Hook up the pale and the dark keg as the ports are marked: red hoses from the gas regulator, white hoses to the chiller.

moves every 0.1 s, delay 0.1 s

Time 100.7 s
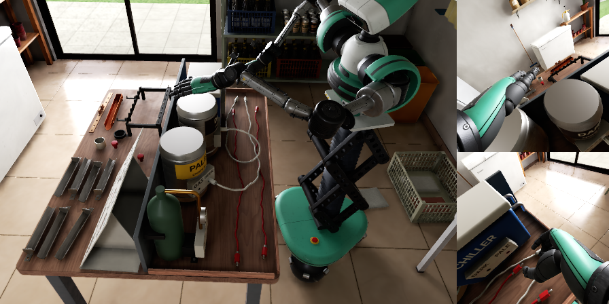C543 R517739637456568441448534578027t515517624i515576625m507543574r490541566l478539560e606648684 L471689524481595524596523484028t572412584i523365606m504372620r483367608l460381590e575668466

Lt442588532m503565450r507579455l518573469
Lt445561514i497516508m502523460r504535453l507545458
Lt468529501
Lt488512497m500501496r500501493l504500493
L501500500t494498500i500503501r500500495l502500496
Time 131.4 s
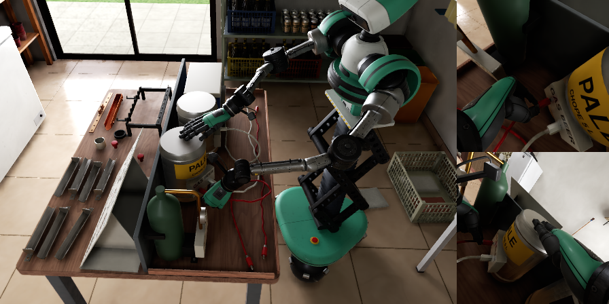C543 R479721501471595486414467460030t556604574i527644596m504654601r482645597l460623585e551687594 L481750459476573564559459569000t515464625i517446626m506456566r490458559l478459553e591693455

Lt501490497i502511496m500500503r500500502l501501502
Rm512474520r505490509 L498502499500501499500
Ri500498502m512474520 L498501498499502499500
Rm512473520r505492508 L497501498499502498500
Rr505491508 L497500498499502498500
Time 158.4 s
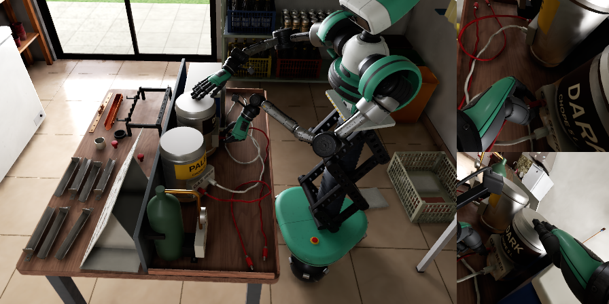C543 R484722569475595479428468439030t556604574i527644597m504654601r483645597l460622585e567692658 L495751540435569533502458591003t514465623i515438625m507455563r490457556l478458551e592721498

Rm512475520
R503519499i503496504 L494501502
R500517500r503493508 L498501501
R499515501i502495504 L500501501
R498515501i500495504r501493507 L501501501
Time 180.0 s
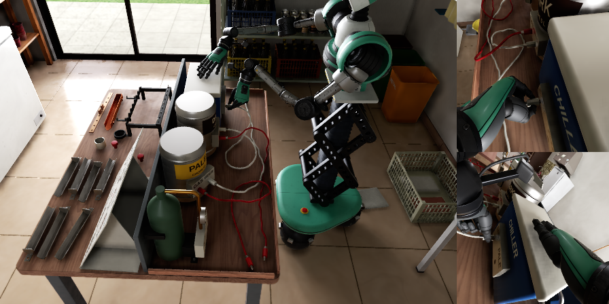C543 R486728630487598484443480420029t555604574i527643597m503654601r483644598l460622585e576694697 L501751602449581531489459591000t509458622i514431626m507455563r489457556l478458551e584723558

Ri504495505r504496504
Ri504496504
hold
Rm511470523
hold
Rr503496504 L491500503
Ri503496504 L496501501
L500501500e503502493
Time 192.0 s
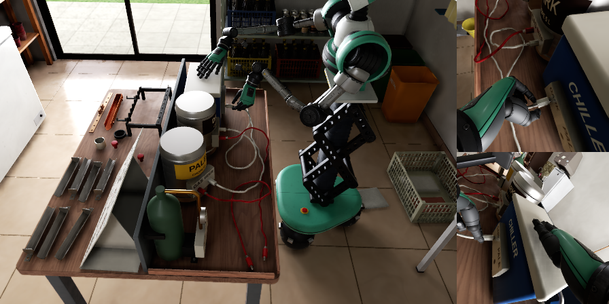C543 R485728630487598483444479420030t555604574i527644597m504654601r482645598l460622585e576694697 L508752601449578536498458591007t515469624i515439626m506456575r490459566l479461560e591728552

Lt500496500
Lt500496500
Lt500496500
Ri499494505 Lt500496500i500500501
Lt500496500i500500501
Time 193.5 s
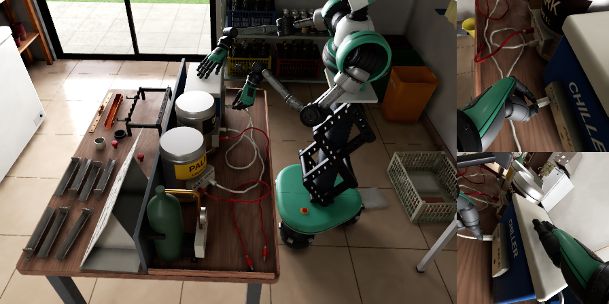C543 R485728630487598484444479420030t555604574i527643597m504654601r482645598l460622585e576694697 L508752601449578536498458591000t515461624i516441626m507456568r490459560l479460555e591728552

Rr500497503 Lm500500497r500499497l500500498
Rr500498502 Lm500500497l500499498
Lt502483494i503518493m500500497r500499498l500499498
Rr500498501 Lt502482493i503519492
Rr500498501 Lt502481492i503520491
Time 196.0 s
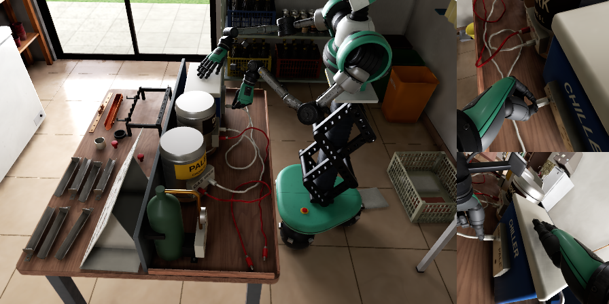C543 R486728630488598484443480420030t555604574i526644597m504655600r482646597l460622585e576694697 L507751600458582538499458591000t513458624i515441626m507455563r490457556l478458551e587725553

Ri501495505 Lt503495498i502510497m500501504r500501503l501501503
Rm515469523 L487500502m500501504r500501504l501501503
Rr501498502 L487500502t503493498i502512497
Ri502494506 Li502514496
Lt503495499i502511497m500500501l500500501
R506522499m516469523r501498503 L487499502m499500502r500500501
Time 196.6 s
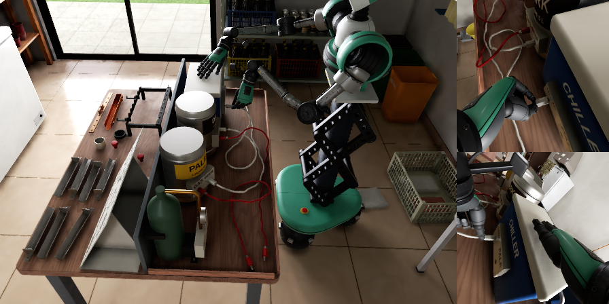C543 R486728630488598484443480420030t555604574i526644597m503655600r482645597l460622585e576694697 L507751601458583538498458591000t512457623i515439626m507456568r490459561l479460555e586725553

L486499502500501501500
L486499503
Ri502495506r501497503 L486500503
L488502503
Ri502495506 L488503502t503494498i502513496l500501501
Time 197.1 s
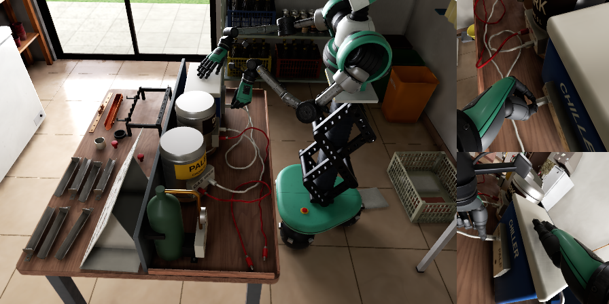C543 R486728630488598484443480420030t555604574i526644597m504655600r482645597l460622585e576694697 L506750601459583537498458591000t513457624i515438626m506456570r490459562l478460555e585724554

L488502501t503493498i502514496
Ri503495505 Lt503492497i502515495m500500499l501500500
Rm517468523 L488501502t503494498i502514497
Lt503496498i502512497
hold
hold
Ri503495505r501497503 Lt503495499m500500501l500500501
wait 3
R504521500r501497504 L492502501
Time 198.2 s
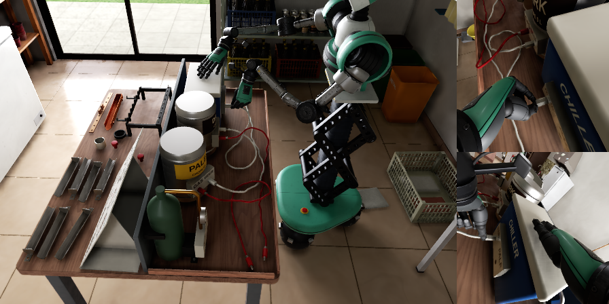C543 R486728630488598484443480421030t555604574i527643597m504655600r482645597l460622585e576694697 L506750601459583537498458591000t513458623i515438626m506457570r490459562l479460557e585724554

R501519501 L496502500
R500517502 L498502500
R500516503i500495505r499497503 L500502500
R501516502m513469522r497497503
hold
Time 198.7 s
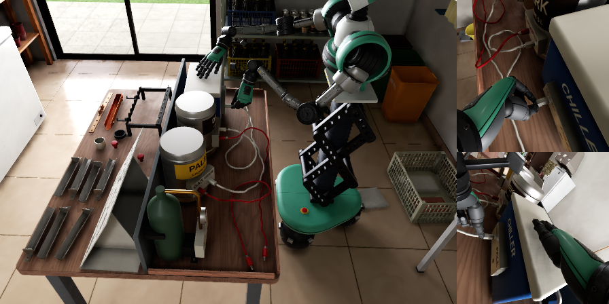C543 R484728631488598484444481419029t555604574i531642598m509653602r486644599l460622585e575693696 L506750600458582538499458591000t514459624i516440626m506456570r490459562l479460557e587725553

Rr496498502
Ri497496504m511471521r496499501
Rm510471521r496499501 Lm500500501r500501501
Ri496497503r496499501 Lt501500499i501505498m500500502
Ri496498503m509472521r497499500 Lt501511500i500496499m500500502r499500502l500500502
Ri495498503r497500500 Lt500518500i499489499m500500502r500500502l500501503
Ri494498503m508472521r498500500 Lt500518501i499488500m500500502r500500502
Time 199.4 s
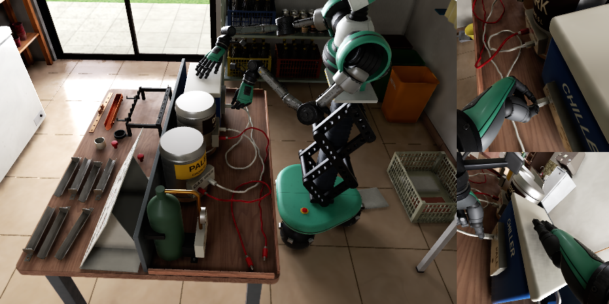C543 R484728631489598485445481419029t555604574i530642598m509653602r481644598l460622585e575693696 L506750600458582538499458591001t515464624i516439625m506456572r490459563l479460558e587725553

Rm508472521r499499501 Lt500511500i499489500m500500502r500500502
Ri493498503m507472521r500499501 Li500496500m500500502r500500502
hold
R504516501i495498502m506472521 Li500501500
R504511501i496494506r501500500
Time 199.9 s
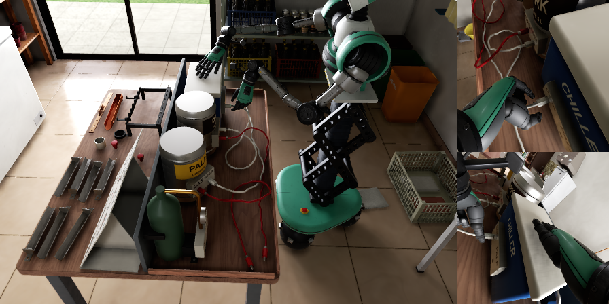C543 R484728631489598485445481419029t555604574i526643598m508653602r480644598l460622585e575693696 L506750601458582538500458591021t515478624i515427625m506457574r490459566l479461560e587725553

R504503501i496494505m505473521 L499500499i500501500
R503491501i497497502m505473521r502501500 L502494498
R504479501i499499501m505475519e491481498 L506487497
R505466502i502504496m504477517r501500500 L511482497500504502500
R504460505503501497500i503503497m503484510r500501499 L514481499500508504500
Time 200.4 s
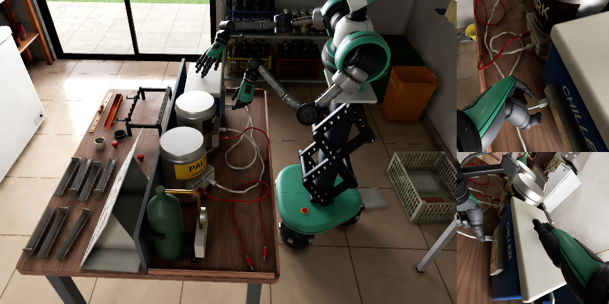C543 R485721631493599489446487417018t555604574i523639601m511635618r482645598l460622585e573689696 L507747599458582539500458591021t515478624i515428625m506457574r490459566l479461560e587725552

R504465510498506497500i503503496m496508495 L513487503499513505500e506503482
R505478517494511496500m494520486r500500499 L510495506498516506500e507503480
R506491521492514495500m493522483r500499501 L509501508498518507500e509503479
R506497522491515496500m496514488 L508502509499518508500
R507499522491515496500m498508492 L508502509499518508500
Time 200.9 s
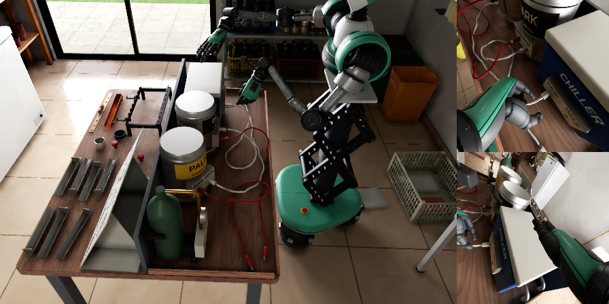C543 R487708638496598482432484429026t556604574i526643597m506646609r482645597l460622585e575685702 L513743602460578548528461588021t515478624i515428625m506457574r490459566l479461560e590727543

R507500522491515496500m499505494 L509502508499518508500
R507500522491515496500 L509503508499518508500
R507501521491515496500m500502498 L508505508499518508500
R506501521491515495500 L508505509499518507500
R506501521491515495500 L508505509499518507500
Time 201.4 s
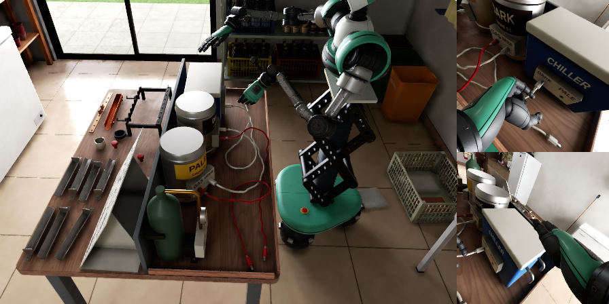C543 R491708649495594467414479454029t555604574i526643597m504653602r482645597l460622585e586687713 L518744607467574559560469574021t515478624i515428625m506457574r490459566l479461560e596728533

R506500519492513496500 L508506509498518508500e506494478
R506501516493511497500 L508507508498518508500
R504500511495508498500 L508507508499518508500
R502501507497505499500 L508508508499518508500
R501500504499503499500 L508509509499518508500
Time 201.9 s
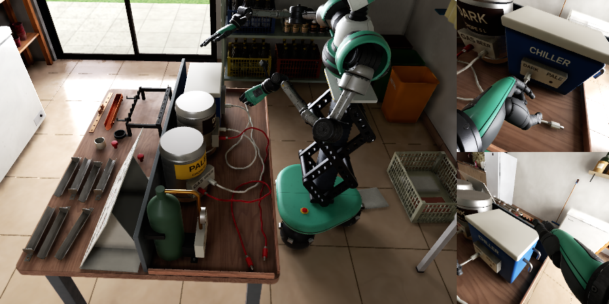C543 R494708657492590457405479475029t555604574i526643597m504653602r482645597l460622585e595688720 L522748612477571566584480550021t515478624i515428625m506457574r490459566l479461560e599725522

L507509509499518508500
R500500500500500500500 L507510508499518507500
L508511508499517507500
L507510508499516507500
L506508507499514506500
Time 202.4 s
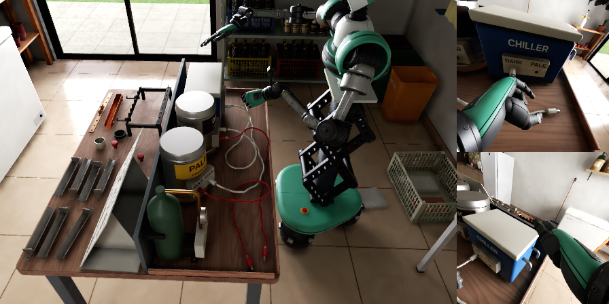C543 R494708657491590457405479477029t555604574i526643597m504653602r482645597l460622585e596688720 L527753616489570570598494521021t515478624i515428625m506457574r490459566l479461560e600722515

L504506505499510504500
L503504503500506503500
L501502501500503502500
L501501500500502501500
hold
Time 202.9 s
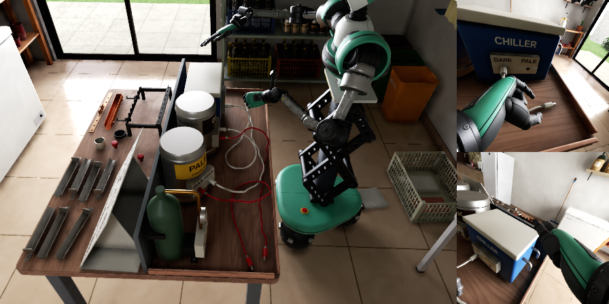C543 R494708657491590457405479477029t555604574i526643597m504653602r482645597l460622585e596688720 L528755618495571571600500508021t515478624i515428625m506457574r490459566l479461560e600720513

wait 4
L501499501
Le497498499
L501499501
hold
hold
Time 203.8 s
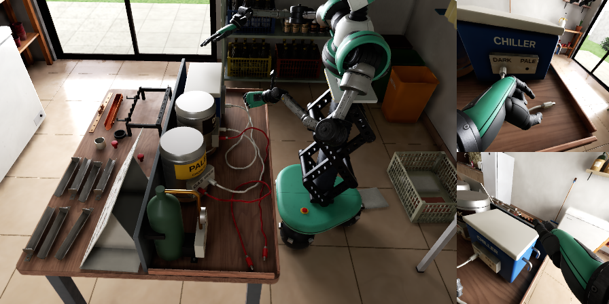C543 R494708657491590457405479477029t555604574i526643597m504653602r482645597l460622585e596688720 L529755618495570571600500507021t515478624i515428625m506457574r490459566l479461560e599719512

L498504505
L495509511
L492514518
L490517522
L491515519
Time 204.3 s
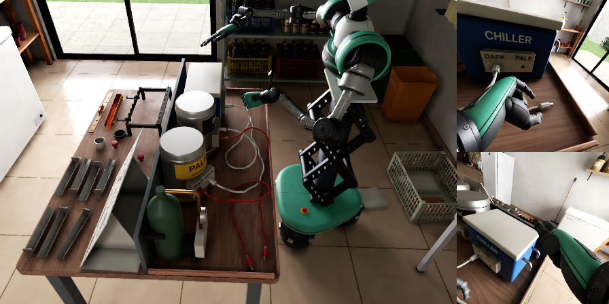C543 R494708657491590457405479477029t555604574i526643597m504653602r482645597l460622585e596688720 L526759624495570571600500507021t515478624i515428625m506457574r490459566l479461560e598722517

L494510513
L497505507
L499502503
hold
L500500500
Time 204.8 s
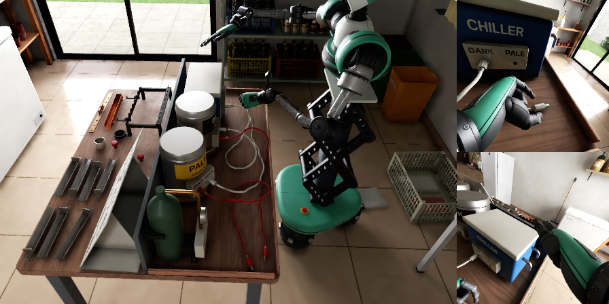C543 R494708657491590457405479477029t555604574i526643597m504653602r482645597l460622585e596688720 L524764629495570571600500507021t515478624i515428625m506457574r490459566l479461560e596725524

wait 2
L499506505499500500500t500496500i500504500
L498513509
L498516510i500504500
L499514507
L499508504t501489498i501511497m500500498r500500498l500500498
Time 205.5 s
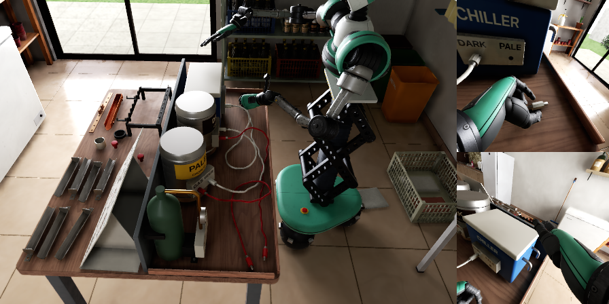C543 R494708657491590457405479477029t555604574i526643597m504653602r482645597l460622585e596688720 L524769632495571570600500507015t515474624i515432625m506457574r490459566l479461560e596726528

L500503501t500500501i500501500m500499500r500501500l501500500
Lt501492498i501509498m500500499r500500498l500500499
Lt500493498i501508498m500500497r500500497l501500497
Lt499503501i499497501m500500501r500500501l500500501
Lt500496500i500503500m500500501r500500501l500500501
